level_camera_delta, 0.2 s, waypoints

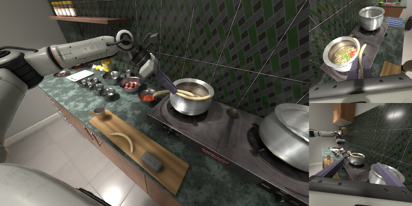R 406 183 -1, -32 7 94, 95 0 32, 128. L 83 263 405, 71 71 -4, -5 0 -100, 14. Base. Head 23 40. Camera 547, 0 64 76, 100 0 0

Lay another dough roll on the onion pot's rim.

R500500500 L515471552500471500499 B500500500
